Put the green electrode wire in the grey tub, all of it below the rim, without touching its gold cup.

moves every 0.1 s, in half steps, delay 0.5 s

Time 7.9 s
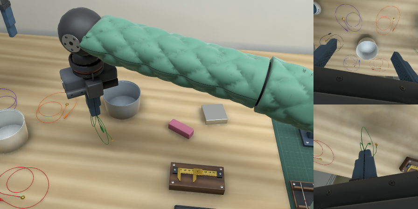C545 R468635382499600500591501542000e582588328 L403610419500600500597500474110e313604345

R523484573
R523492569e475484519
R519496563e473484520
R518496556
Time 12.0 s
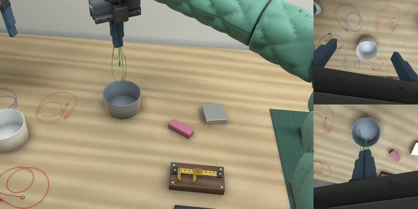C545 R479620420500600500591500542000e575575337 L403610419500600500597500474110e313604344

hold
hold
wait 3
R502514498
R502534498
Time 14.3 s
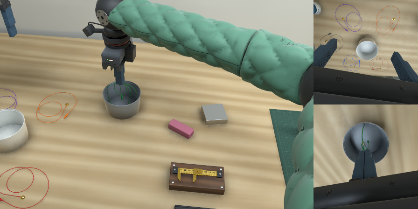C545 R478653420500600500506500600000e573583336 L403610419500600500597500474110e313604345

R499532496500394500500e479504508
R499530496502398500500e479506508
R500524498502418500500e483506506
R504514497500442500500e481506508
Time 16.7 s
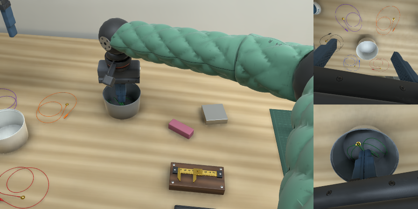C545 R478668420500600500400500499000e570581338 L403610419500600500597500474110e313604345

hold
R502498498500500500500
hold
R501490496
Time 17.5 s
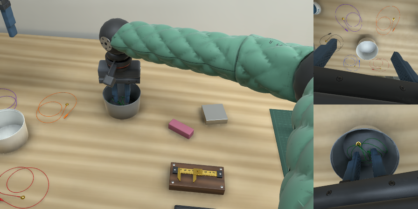C545 R478669420500600500400500499022e570581338 L403610419500600500597500474110e313604345

R500414498e498462511
R502414498500500500518e498460511
R502418498e498466509
R501438496500500500504e495478507
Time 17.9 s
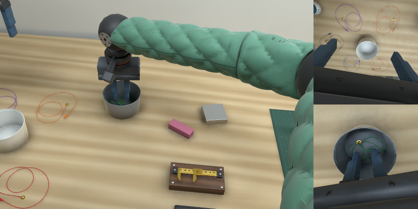C545 R478662420500600500400500499022e572578338 L403610419500600500597500474110e313604345

R502460498
R502478498
R502488498
hold
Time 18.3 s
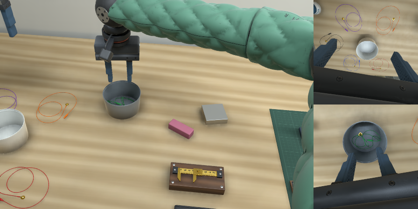C545 R478647420500600500400500499041e574571339 L403610419500600500597500474110e313604344

hold
hold
hold
hold
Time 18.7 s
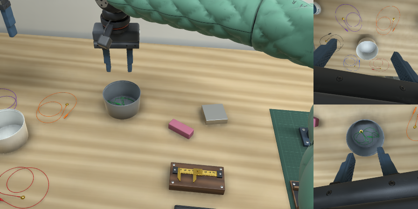C545 R478640420500600500400500499045e575566339 L403610419500600500597500474110e313604345

hold
hold
hold
hold
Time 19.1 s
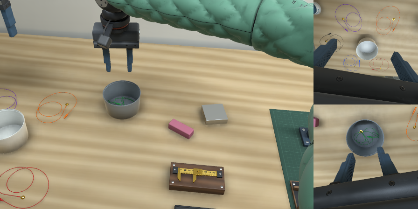C545 R478640420500600500400500499045e575566339 L403610419500600500597500474110e313604345

hold
hold
hold
hold
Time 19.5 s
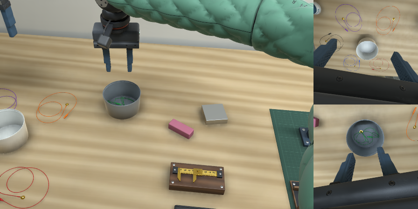C545 R478640420500600500400500499045e575566339 L403610419500600500597500474110e313604345

done
